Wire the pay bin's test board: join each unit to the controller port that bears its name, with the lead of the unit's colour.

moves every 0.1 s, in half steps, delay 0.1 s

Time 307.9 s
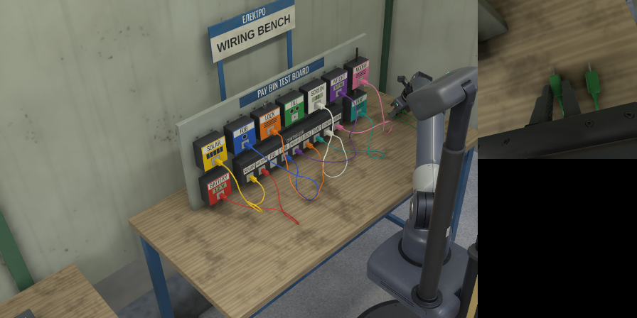C536 R638813743470587540579500561015e640739640

R500498500
R498484499
R501464496
R505438481
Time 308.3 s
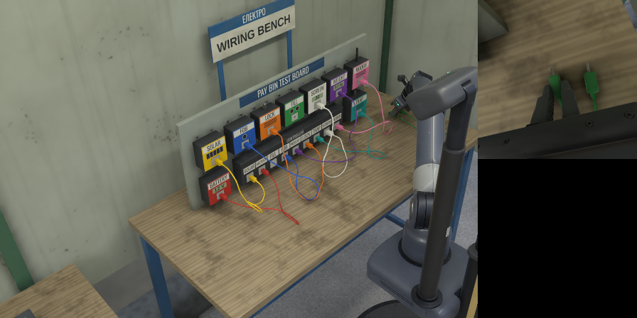C536 R638809743470587540580499560014e640738639

R513420462
R520418441
R523426425
R520432416
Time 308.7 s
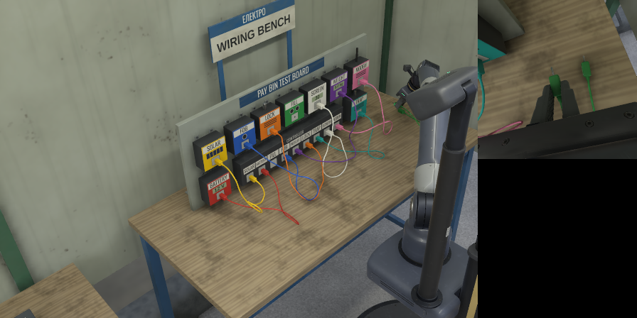C536 R642793732470587540580499560014e640723627

R514438413
R504442410
R495446405
R482454405
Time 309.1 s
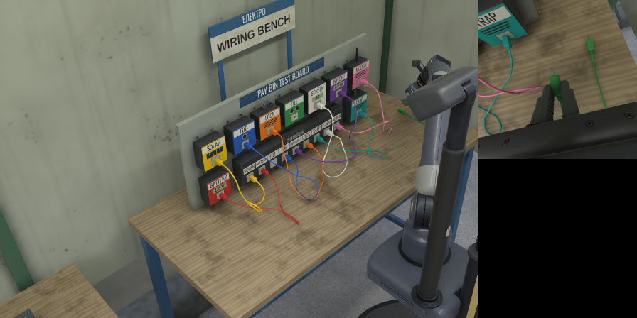C536 R643782715470586541580499560014e639711614

R471462406
R458468406
R450474407499498502500
R442482410
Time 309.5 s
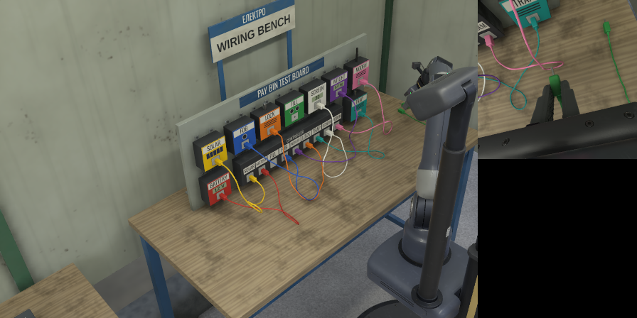C536 R636774694470586541580499560014e633700594

R437490417
R428494420498498499500
R426500423
R423504426
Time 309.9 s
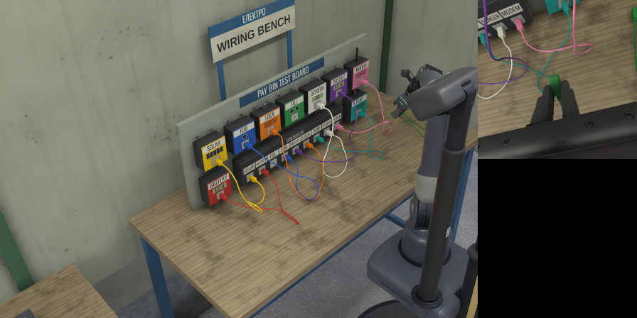C536 R621772677470587540579499561014e626695575

R421508429499498502500
R417510434
R416514438
R415516440
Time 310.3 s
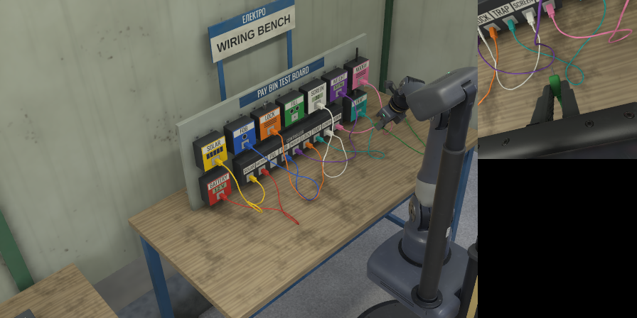C536 R602774662470587540579499562014e624694560

R412518440
R412520443499498502500
R412522446
R411522447
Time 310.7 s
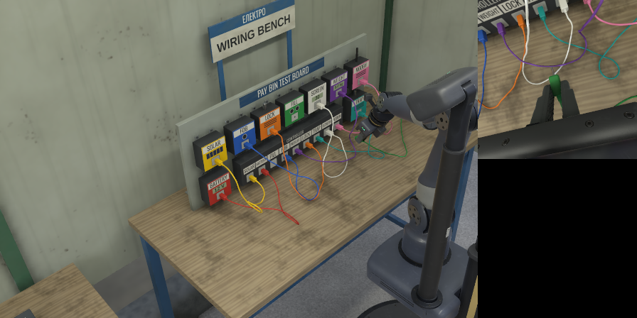C536 R583778650470587539578499562014e627695553

R410524449
R410526452
R409526453499498502500
R409528456
